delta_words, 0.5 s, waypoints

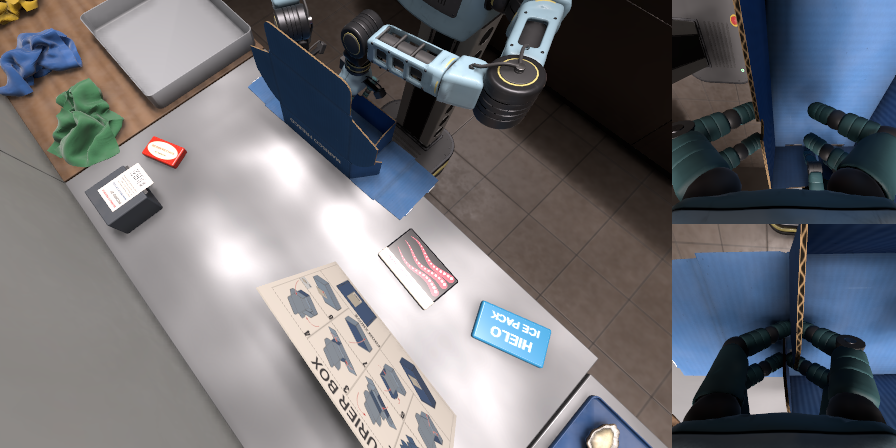R -108 727 621, 0 100 -1, 71 -1 -71, 0, tips 19 2 125, 19 15 128, -19 8 121, -19 -6 120. L 27 699 576, -8 99 7, -71 -1 -70, 41, tips 19 29 113, 19 -29 113, -19 -28 113, -19 29 113. Base. Camera 1577, -2 95 31, 100 2 0

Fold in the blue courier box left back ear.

R left 1 down 3 away 1 tipaway 0t500517487i500484494m499491496r500509495 L right 14 up 43 near 21 tipaway 2 ccw 7 tipleft 1 close 1t500500500i500501500m500499500r500500500 B500500500
